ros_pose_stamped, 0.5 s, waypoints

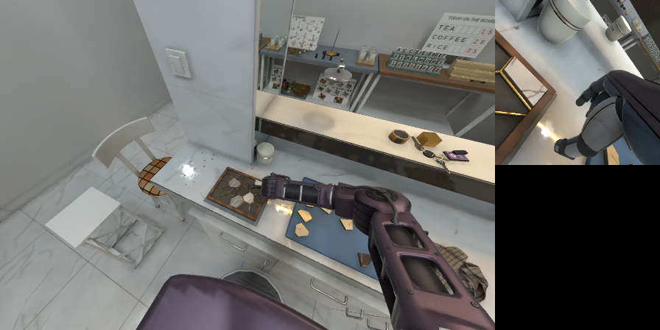R 491 64 66, 2 -10 -99, 100 1 2, 34, tips 13 7 104, 12 71 106, 5 36 62, -8 34 54, -18 33 49. Base. Camera 120 30 687, 56 25 -79, 41 -91 0
pose: {position: {x: 0.4913, y: 0.0641, z: 0.0664}, orientation: {x: 0.702, y: 0.711, z: -0.030, w: 0.044}}
gripper: {position: 0.0338}
thumb: {thumb_x: 0.0127, thumb_y: 0.0072, thumb_z: 0.1043}
index: {index_x: 0.0121, index_y: 0.0708, index_z: 0.1055}
middle: {middle_x: 0.0052, middle_y: 0.0363, middle_z: 0.0618}
ring: {ring_x: -0.0083, ring_y: 0.0340, ring_z: 0.0542}
little: {little_x: -0.0184, little_y: 0.0328, little_z: 0.0490}
base: {forward: 0.0000, left: 0.0000, turn_left: 0.000}

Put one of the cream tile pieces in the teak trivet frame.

pose: {position: {x: 0.5288, y: -0.1083, z: 0.0667}, orientation: {x: 0.628, y: 0.768, z: -0.074, w: 0.106}}
gripper: {position: 0.0341}
thumb: {thumb_x: 0.0128, thumb_y: 0.0073, thumb_z: 0.1043}
index: {index_x: 0.0121, index_y: 0.0710, index_z: 0.1055}
middle: {middle_x: 0.0052, middle_y: 0.0364, middle_z: 0.0615}
ring: {ring_x: -0.0083, ring_y: 0.0340, ring_z: 0.0554}
little: {little_x: -0.0182, little_y: 0.0328, little_z: 0.0491}
base: {forward: 0.0000, left: 0.0001, turn_left: 0.000}
